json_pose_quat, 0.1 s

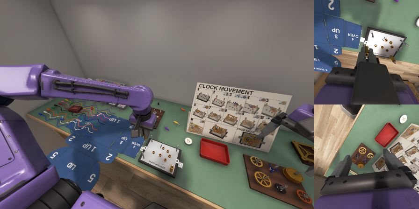R 369 -247 273, 0 0 -100, 69 72 0, 94. L 371 173 135, 0 1 -100, 0 -100 -1, 11. Base. Head 20 40. Camera 129 28 547, 72 26 -65, 34 -94 0
{"right": {"position": [0.369, -0.247, 0.273], "rotation": [0.000, 0.373, 0.928, 0.001], "gripper": 0.094}, "left": {"position": [0.371, 0.173, 0.135], "rotation": [0.003, -1.000, 0.001, -0.002], "gripper": 0.011}, "base": [0.000, 0.000, 0.000], "head": [0.346, 0.705]}

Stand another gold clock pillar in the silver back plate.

{"right": {"position": [0.370, -0.246, 0.273], "rotation": [0.001, 0.373, 0.928, 0.000]}, "left": {"position": [0.322, 0.163, 0.129], "rotation": [0.002, -1.000, 0.001, 0.002], "gripper": 0.000}}
